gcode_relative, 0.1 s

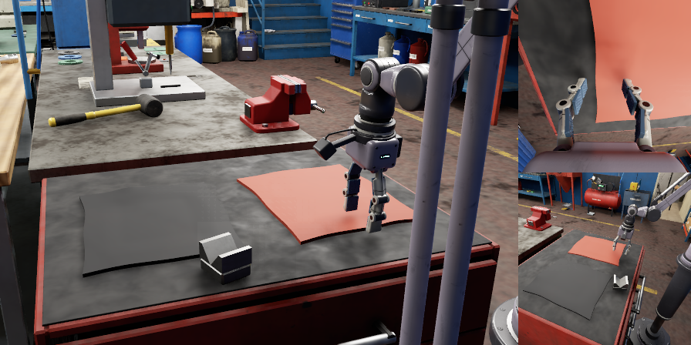R 397 33 28, 11 0 -99, 99 4 11, 62. Camera -351 478 411, 89 -31 -34, -33 -94 0

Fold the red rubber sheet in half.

G91 G1 X0.7 Y-0.3 Z-1.7 A0.0 B0.0 C0.0 S61.4
